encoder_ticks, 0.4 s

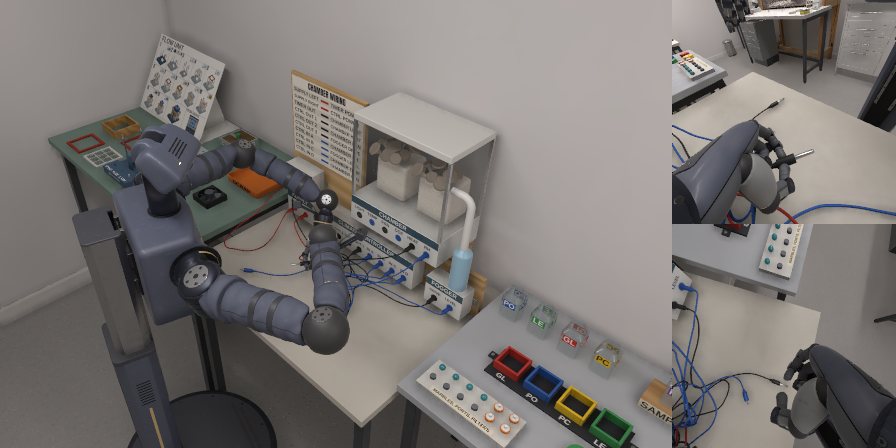R joints 112 63 -106 132 -88 83 -16, 415 -200 1030, 18 60 -78, 0 -79 -61, 9, tips 18 30 106, 18 64 108, 7 43 74, -10 40 66, -22 39 60. L joints 86 25 -109 76 -45 70 123, 454 62 887, -42 16 -89, 21 98 7, 1, tips 18 -36 106, 19 -57 108, 7 -46 62, -10 -44 55, -22 -42 50. Torso joints 703. Base. Camera -143 -1208 2133, 39 69 -61, 88 -48 1
3326,2767,838,3549,1052,2990,1865,9,18,30,106,18,64,108,7,43,74,-10,40,66,-22,39,60,3027,2330,803,2917,1539,2839,3449,1,18,-36,106,19,-57,108,7,-46,62,-10,-44,55,-22,-42,50,703,0,0,2048

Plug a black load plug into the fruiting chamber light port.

3326,2767,838,3549,1052,2990,1865,9,17,30,106,17,64,108,7,43,74,-10,40,66,-21,39,59,3119,2196,748,2906,1435,2982,3411,0,22,-61,88,25,-32,89,7,-45,62,-10,-43,55,-22,-42,51,703,0,0,2048
